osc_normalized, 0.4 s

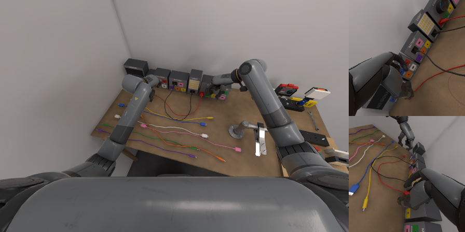R 577 -223 949, 2 5 -100, 48 88 5, 13, tips 25 24 124, 26 74 124, 6 35 77, -12 33 68. L 635 120 925, 33 8 -94, -79 57 -23, 17, tips 17 -23 108, 26 -69 109, 6 -44 75, -13 -40 66. Base. Head 0 58. Camera 119 0 1441, 53 0 -85, 0 -100 0

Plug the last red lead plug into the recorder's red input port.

[0.000, 0.000, 0.000, 0.000, 0.000, 0.000, 0.73, 0.000, 0.000, 0.000, 0.000, 0.000, 0.000, 0.000, 0.000, 0.000, 0.000, 0.000, 0.000, 0.350, 0.355, -0.215, -0.213, 0.358, 0.396, 0.63, 0.000, 0.000, 0.000, 0.000, 0.000, 0.000, 0.000, 0.000, 0.000, 0.000, 0.000, 0.000, 0.000, 0.000, 0.000, 0.000, 0.000]
